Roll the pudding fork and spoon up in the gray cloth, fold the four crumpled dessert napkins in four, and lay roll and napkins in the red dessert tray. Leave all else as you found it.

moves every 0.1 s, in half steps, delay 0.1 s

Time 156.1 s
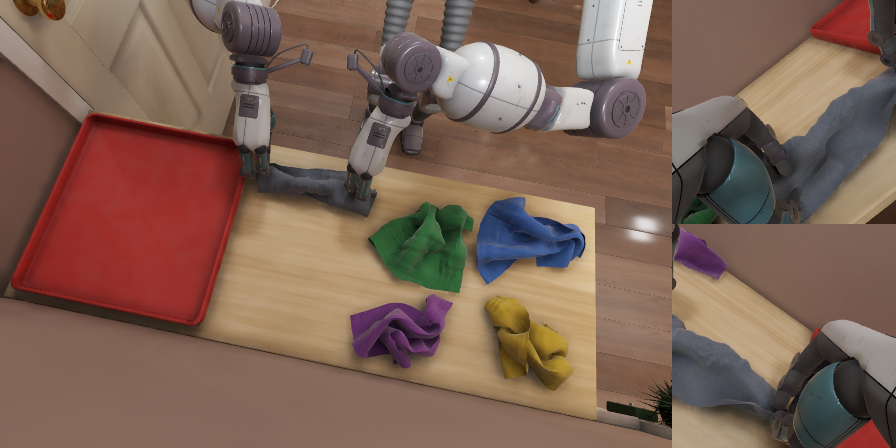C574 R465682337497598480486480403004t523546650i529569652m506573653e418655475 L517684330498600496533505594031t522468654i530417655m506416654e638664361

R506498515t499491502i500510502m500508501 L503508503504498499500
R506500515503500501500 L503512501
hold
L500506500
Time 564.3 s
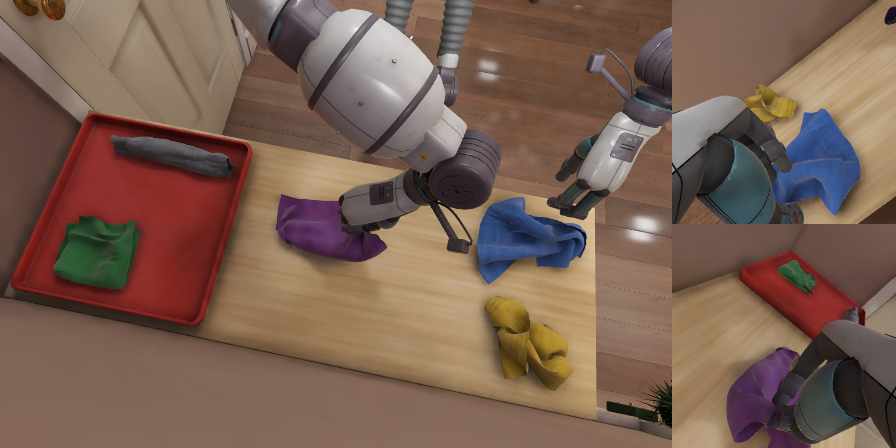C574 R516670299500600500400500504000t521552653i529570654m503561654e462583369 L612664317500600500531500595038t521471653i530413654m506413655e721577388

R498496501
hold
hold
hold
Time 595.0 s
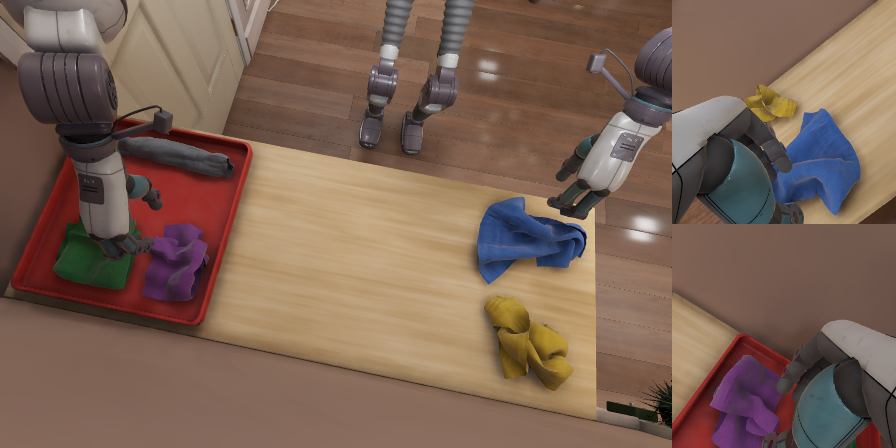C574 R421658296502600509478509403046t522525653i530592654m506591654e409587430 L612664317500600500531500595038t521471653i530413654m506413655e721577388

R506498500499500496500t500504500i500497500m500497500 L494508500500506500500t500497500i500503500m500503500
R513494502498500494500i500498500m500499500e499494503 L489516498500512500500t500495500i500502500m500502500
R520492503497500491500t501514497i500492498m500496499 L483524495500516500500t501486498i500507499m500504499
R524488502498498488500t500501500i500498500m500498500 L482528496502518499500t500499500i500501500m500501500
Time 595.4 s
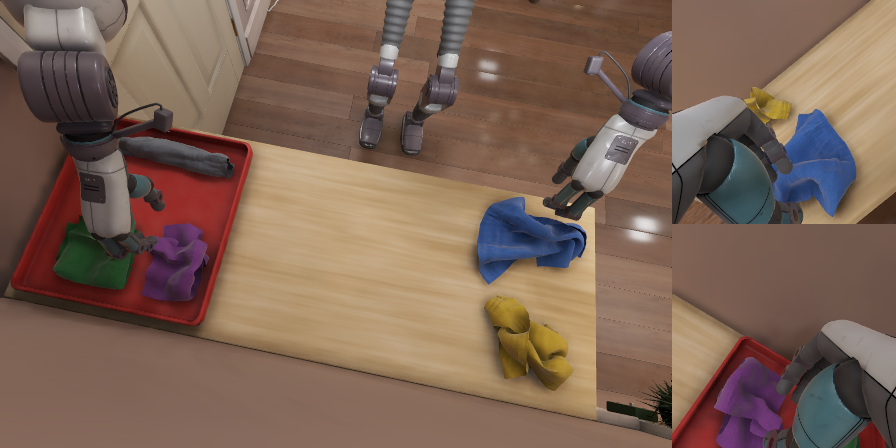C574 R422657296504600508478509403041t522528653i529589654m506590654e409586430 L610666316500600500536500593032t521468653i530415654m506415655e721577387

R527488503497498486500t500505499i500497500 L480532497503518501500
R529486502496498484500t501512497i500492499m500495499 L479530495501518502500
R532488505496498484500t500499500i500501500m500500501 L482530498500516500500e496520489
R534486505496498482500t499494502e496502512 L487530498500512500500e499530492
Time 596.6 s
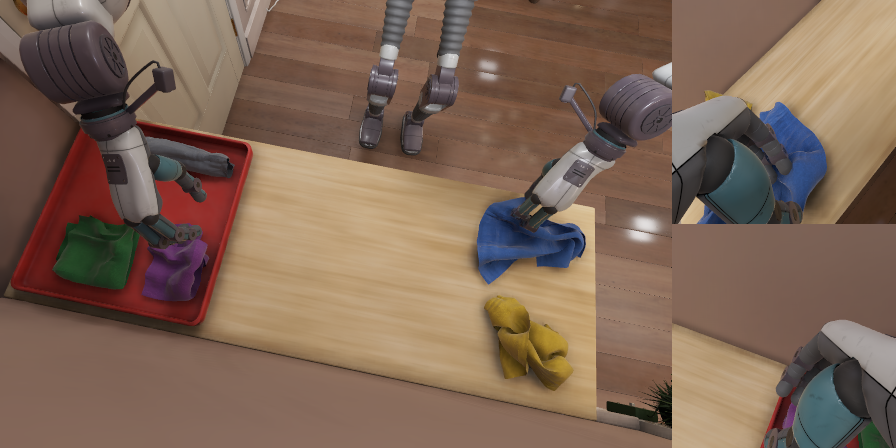C574 R443649298536593500484506401038t521528653i529587655m506587655e407588436 L604684316500600501553499585032t521468653i530416654m506416655e717586380

R522492503496498489500 L498518501
R518492502499498492500 L498514501500502500500
R509496501500500494500 L500508500
hold
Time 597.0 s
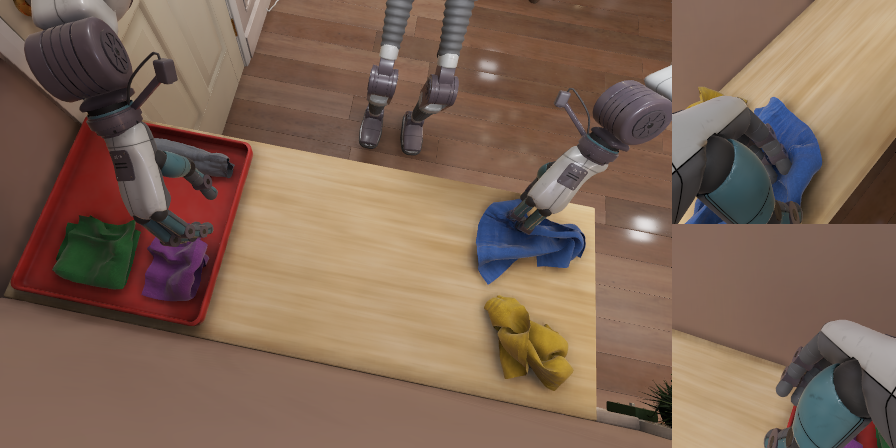C574 R448647298542591499486505401038t521528653i529587655m506587655e407590438 L604687316500600501554500584032t521468653i530416654m506416655e716589379

hold
R500500500
hold
L500502500
L500506500
L500508500
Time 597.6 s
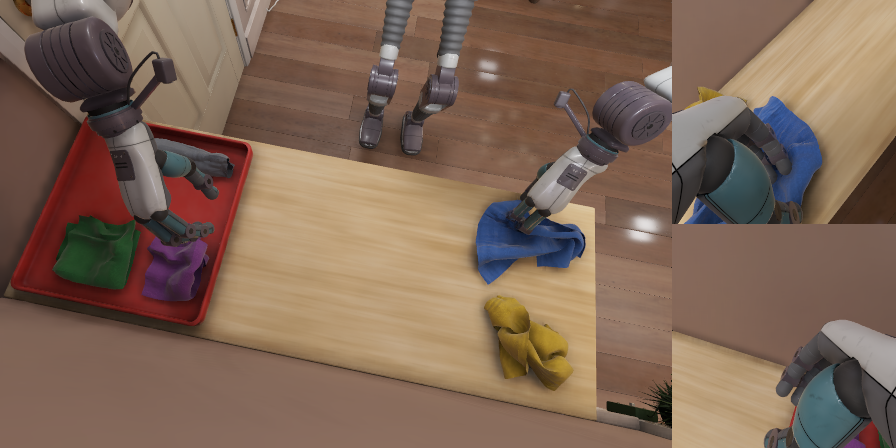C574 R448647298543590499486505401038t521528653i529587655m506587655e407590438 L604688316500600500554500584032t521468653i530416654m506416655e716589379

L500508500
L500508500
L500510500
hold
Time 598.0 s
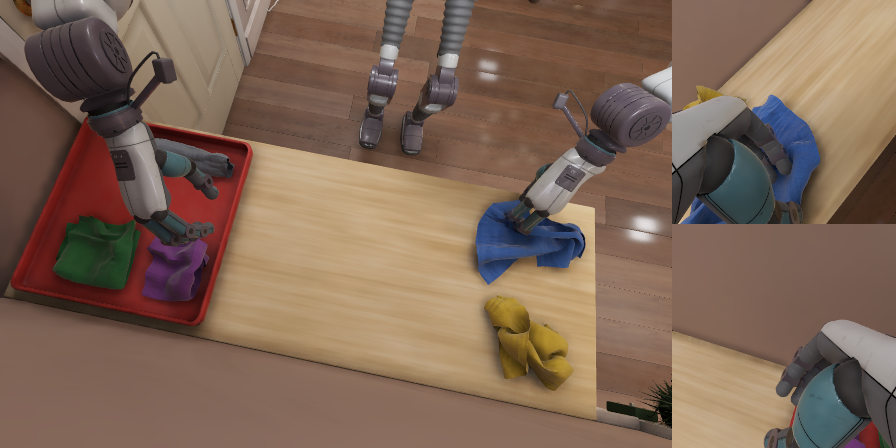C574 R448647298543590499486505401038t521528653i529587655m506587655e407590438 L604689316500600500554500584032t521468653i530416654m506416654e716589379

L503510501
Li500499501
hold
Lm500499501
hold
Li500498500
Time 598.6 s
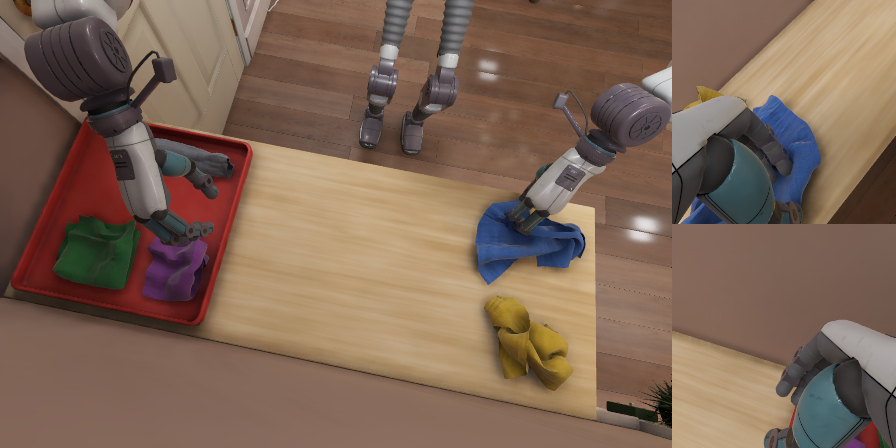C574 R448647299543590499486505401038t521528653i529587655m506587655e407590438 L604689316500600500554501584031t521468653i530417655m506416654e716590379

Lm500498500
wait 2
L501510502500500500500i501498501
L501510502498500501500m500499501
hold
Lt501501500
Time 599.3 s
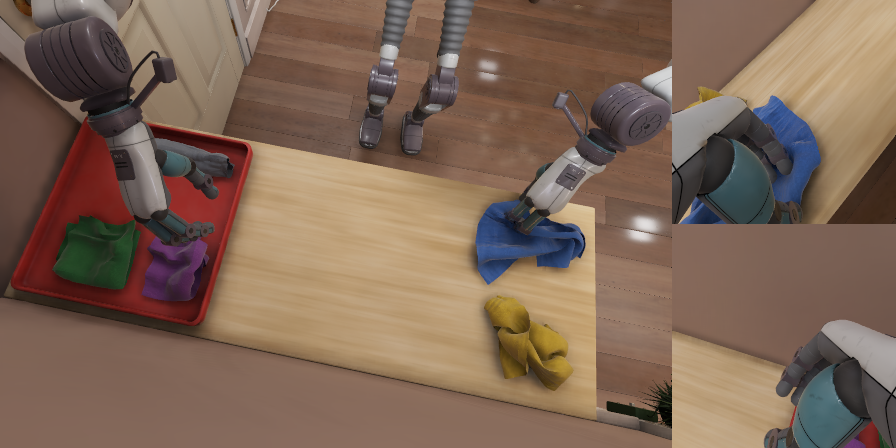C574 R448647299543590499486505401038t521528653i529587655m506587655e407590438 L604689316499600499554502584032t521468653i530416655m506415654e717590380

L500508500
Li500498500
L500510500
hold
Lt501500501
Li499499501m501499501
hold
Li499500500
hold
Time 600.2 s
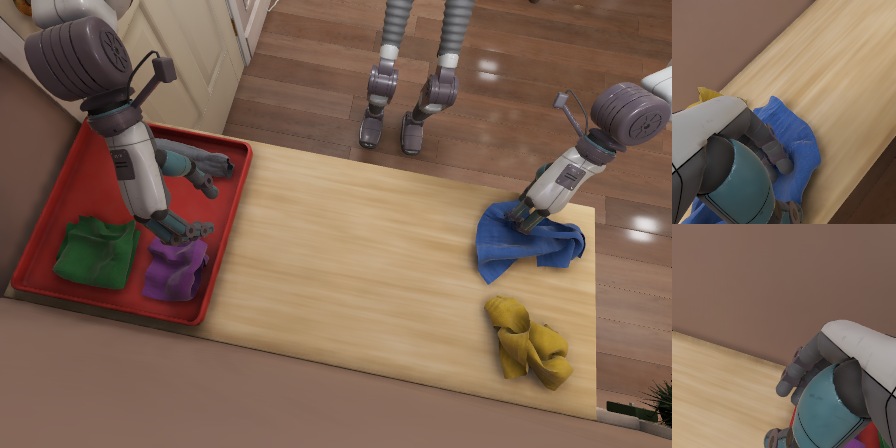C574 R448647299543590499486505401038t521528653i529587655m506587655e407590438 L604689316499600499554501584033t521468654i530415655m507415655e717590380

L503510501t500496500i500505500m499504500
Lt500494500i500506500m499506500
Li500506500
Lt500493499i500507499m500506499
L499508498t500492499i500507499m500506499
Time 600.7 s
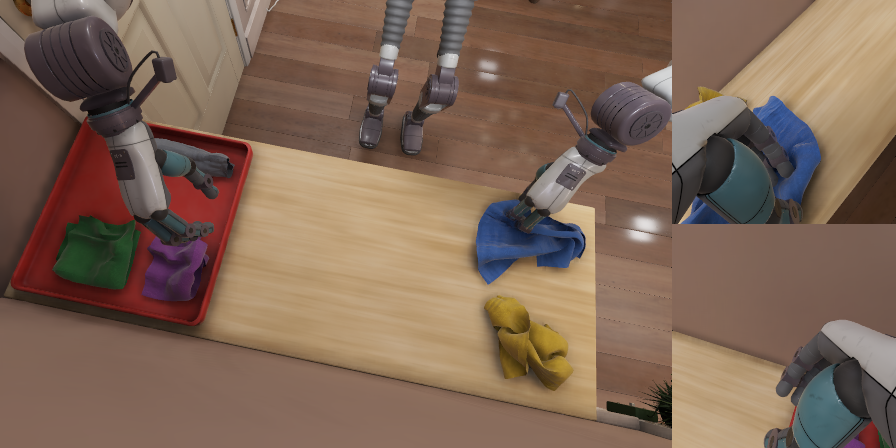C574 R448647299543590499486505401038t521528653i529587655m506587655e407590438 L604688316499600499554501584026t521466654i529420655m506420655e717590380

L499508498m500506500
Li500505500m500505500
Lt500494499m500505500
L502510499t500494500i500504501m500505500
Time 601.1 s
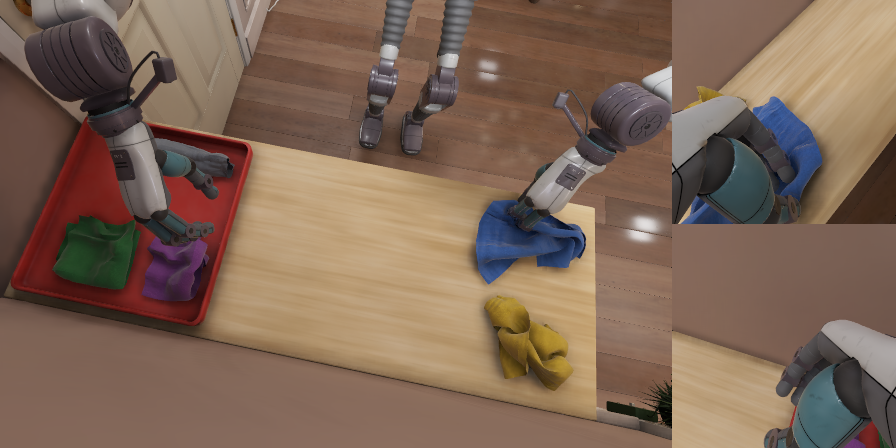C574 R448647299543590499486505401038t521528653i529587655m506587655e407590438 L604689316500600500554501584015t521462654i529427654m506427655e717590380

Lt500494500i500505500m500505500
Lt500493500i500505500m500505500
L499508498t500491499i500507500m500505500
Lt500490499i500506500m500505500
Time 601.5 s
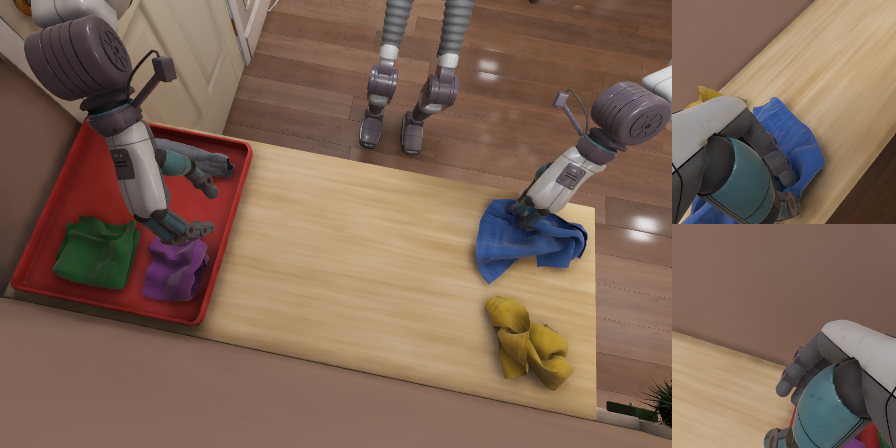C574 R448647299543590498486505401038t521528653i529587655m506587655e407590438 L604688316499600499554501584007t521459654i529432655m506433655e717590380

Lt500490499i500506499m500505500
L502510499t501491499
L502510499t501490499
Lt501487496i500508497m500504498
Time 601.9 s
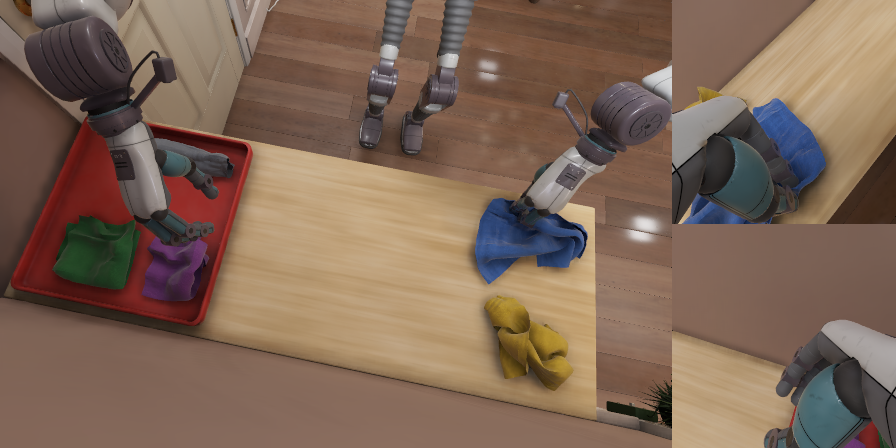C574 R448647299543590499486505401038t521528653i529587655m506587655e407590438 L604688316499600499554501584000t521455655i529436655m506438655e717590380

L502508499t503474491i499517494m501508496
Lt505462483i499525489m501512493
Lt505459481i498527487m502513493
L501510497
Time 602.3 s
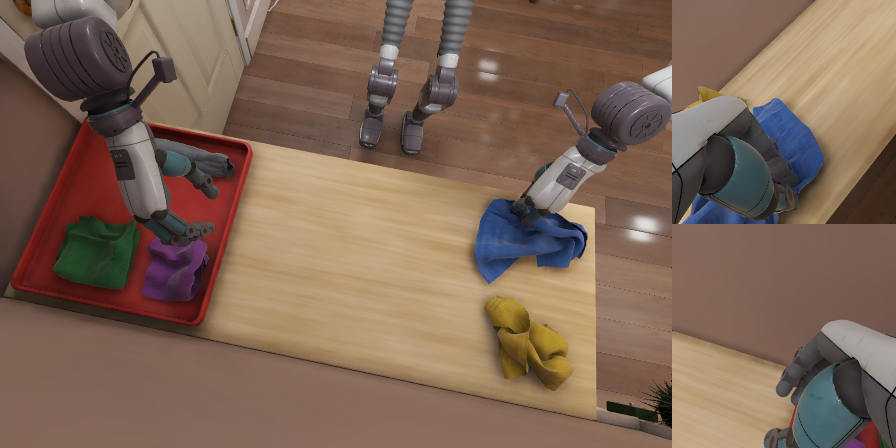C574 R448647299543590499486505401038t521528653i529587655m506587655e407590438 L604688316499600499554501584000t520454655i529436655m505439655e717590380

hold
L500508500
Li497526488m496512493
hold
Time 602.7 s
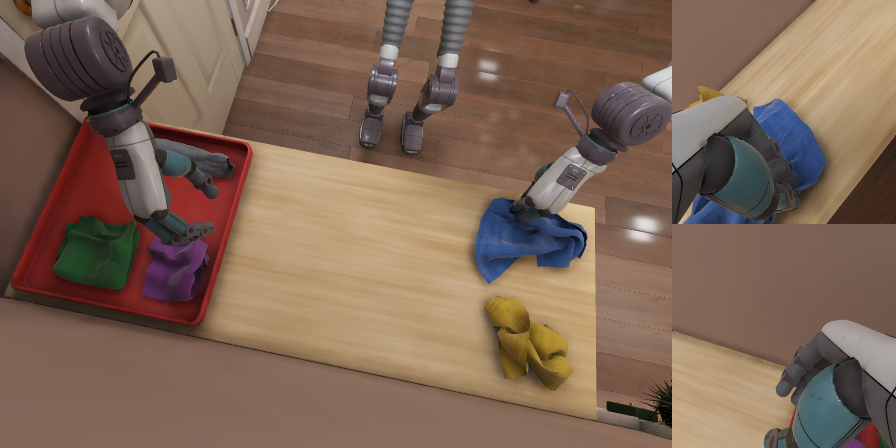C574 R448647299543590499486505401038t521528653i529587655m506587655e407590438 L604688316499600499554501584000t522454655i531437655m511439655e717590380

hold
hold
Lm499512493
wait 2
L499498498500498500500
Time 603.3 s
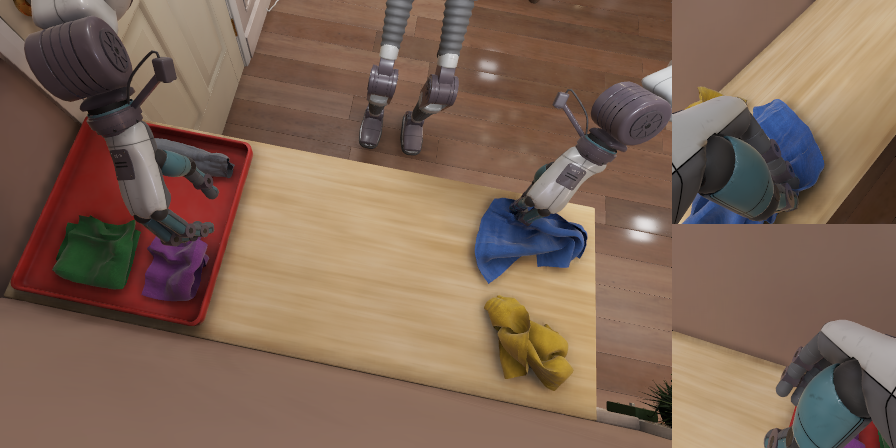C574 R448647299543590499486505401038t521528653i529587655m506587655e407590438 L604688316499600499554501584000t521453655i530438655m509439655e717590380

L496486495
L493470494500496500500
L492460495500496500500
L492456495500496500500
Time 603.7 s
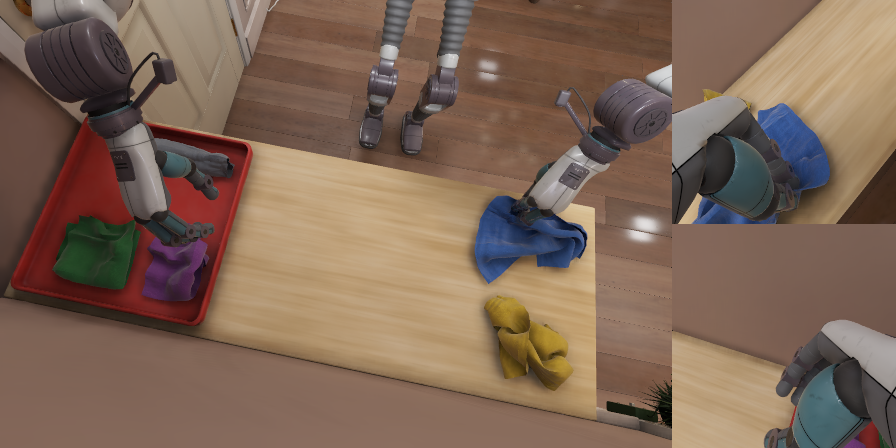C574 R448647298543590499486505401038t521528653i529587655m506587655e407590438 L603685315499600499552501586000t521453655i530438655m510439655e717589380

L491454493500496500500e494472496
L491450493500494500500
L488448491501494497500
L488448491501494497500
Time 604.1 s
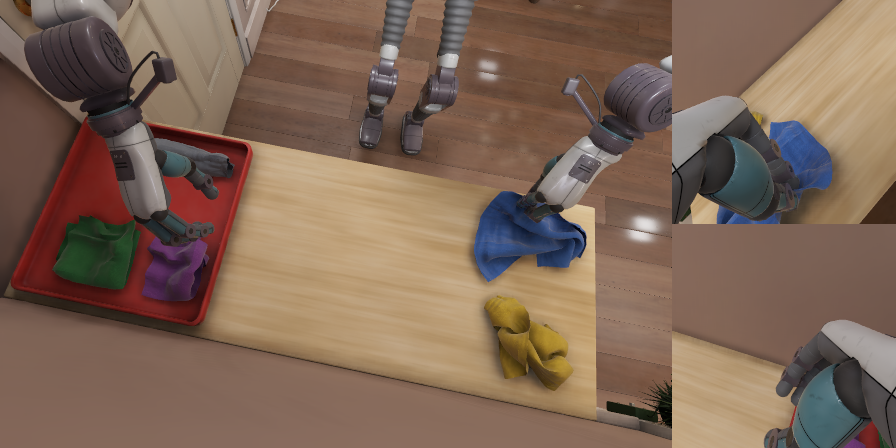C574 R448647298543590499486505401038t521528653i529587655m506587655e407590438 L602675314499600499549501587000t521453655i531438655m510439655e716585380

L488446490502494499500
L488448491500494500500
L486448490500492500500e488474491
L484448491500492500500e486468490
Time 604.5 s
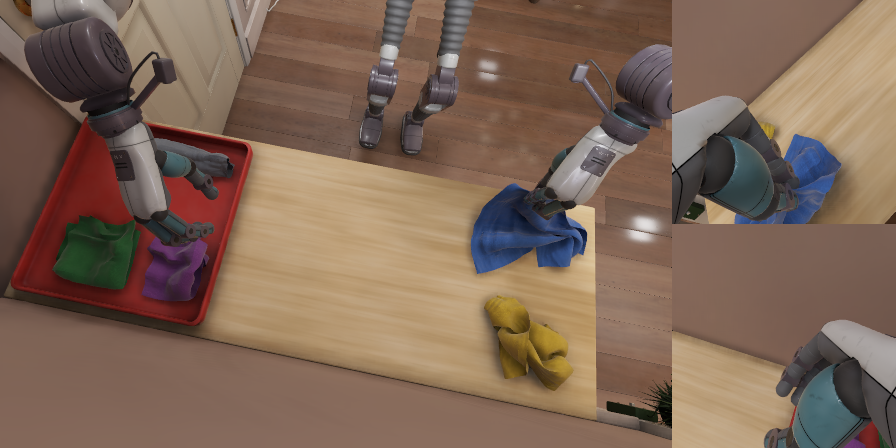C574 R448647298543590499486505401038t521528653i529587655m506587655e407590438 L599664312500600500545500589000t521453655i531438655m510439655e715581379

L481446488500492500500
L477448489501490502500
L472442487499490503500
L470440488497488503500
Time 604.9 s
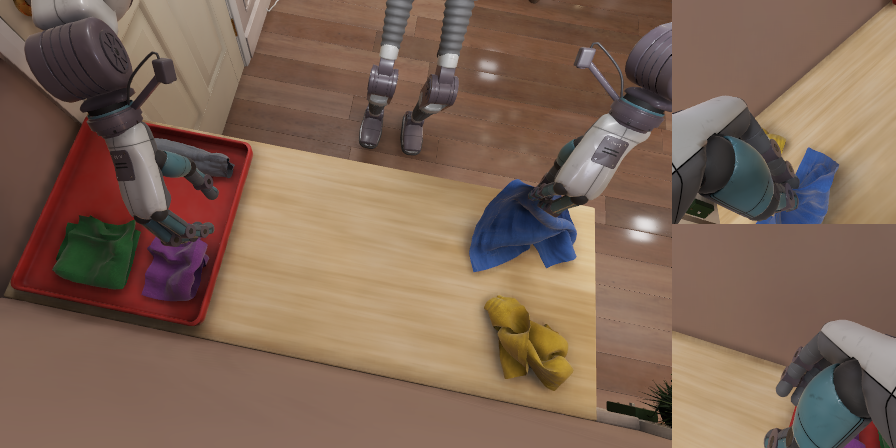C574 R448647298543590499486505401038t521528653i529587655m506587655e407590438 L595653310499600500539501592000t521453655i531438655m510439655e712575376

L467438486497488503500e477472483
R503500501 L464440488498486505500e472464482
R504502501499500498500 L461440487496486506500
R509502501499500496500 L459444487496486506500
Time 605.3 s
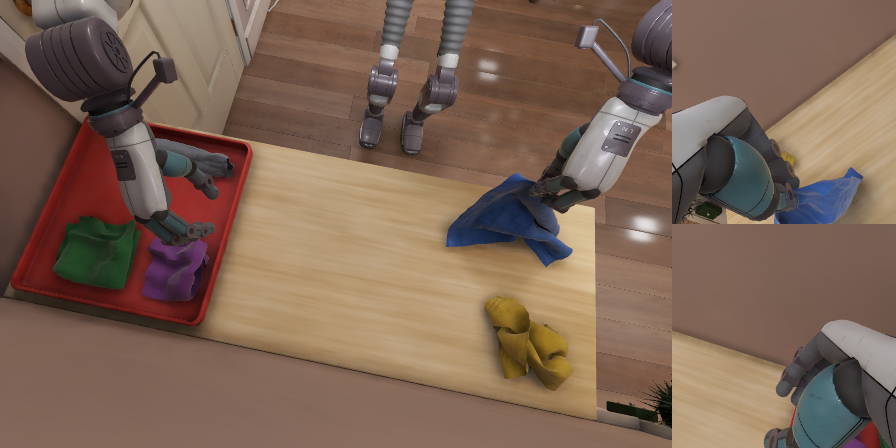C574 R449647299543590499486505401038t521528653i529587655m506587655e407590438 L588641307496600498531504595000t521453655i531438655m510439655e707569373

R513502502496500495500 L459444487496486506500
R518502502495500493500e499498503 L457448488498486505500
R520504503497500491500 L459454487498486505500
R525504504496500489500 L459458487497486503500
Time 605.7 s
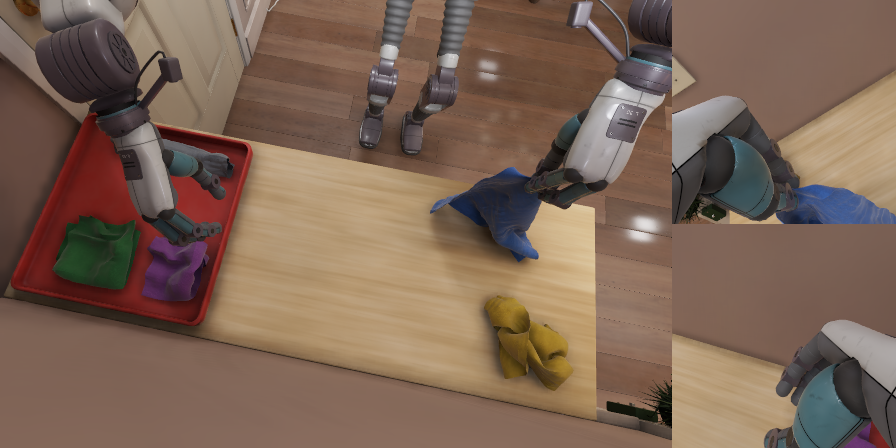C574 R452647299546588497486504401038t521529653i529587655m506587655e406590439 L579630304492600495521507597000t521453655i531438655m510439655e700564369

R529508504496500489500 L460464489497486503500e463474480
R531506504493500488500 L460468489497486503500e461472480
R534504505493500486500 L458470490495486504500e456472480
R534504505493500486500 L456474491497486503500
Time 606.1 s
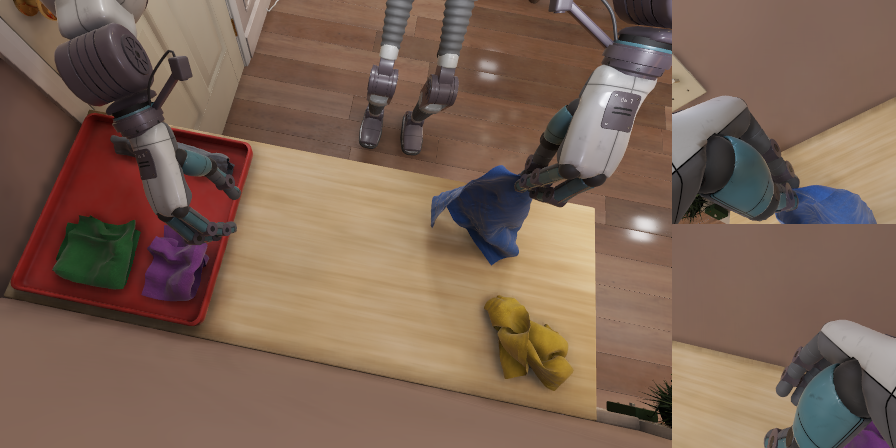C574 R458648299553584494486501401038t521529653i529587655m506587655e406592440 L571623302490599492512509599000t521453655i531438655m510439655e692559364

R536508504494498485500 L452474492497484503500
R537508503494498485500 L450476491497484503500
R537508503492500484500 L450478491497484503500
R536506506492500484500 L450480491497484503500e440480477
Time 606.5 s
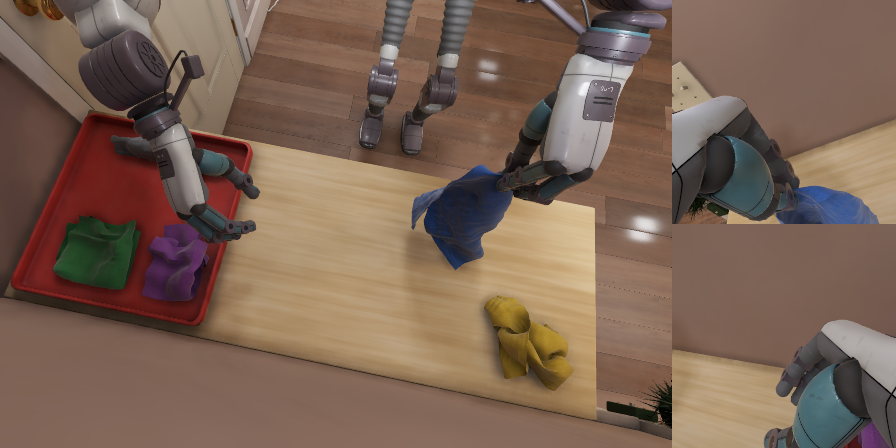C574 R465649300562578491487498401038t521529653i529587655m506587655e406594441 L561618300488599489501511599000t521453655i531438655m510439655e682555359

R534506507494500485500 L450478493497484503500e439478480
R534504505494500485500 L450480493497484503500e440478482
R533506503493500486500 L452480492497484503500e441480483
R531508504493500488500 L455484493497486503500e443484485
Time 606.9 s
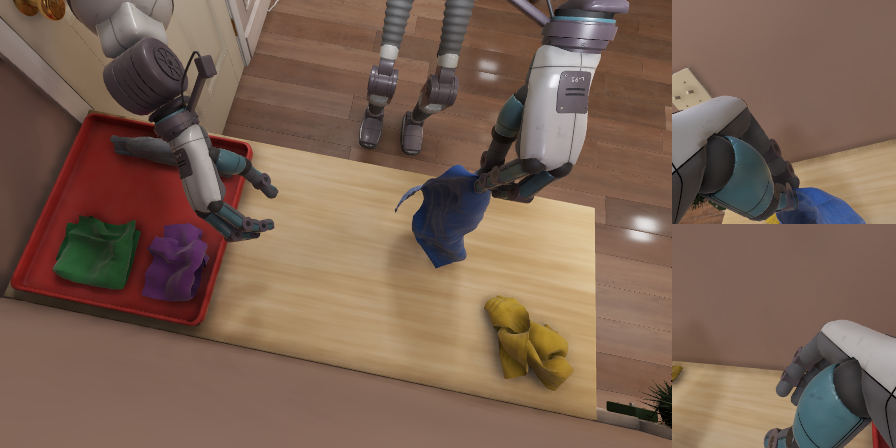C574 R473650301569571487487495401038t521529653i529587655m506587655e405597442 L551613298487598486489513599000t521453655i531438655m510439655e670551355

R529508504495500487500 L457486494497486503500e448486487
R525504504496500489500 L462488495497488503500
R522504503497500491500 L468488495498490501500
R518502502495500493500 L473490495498492501500
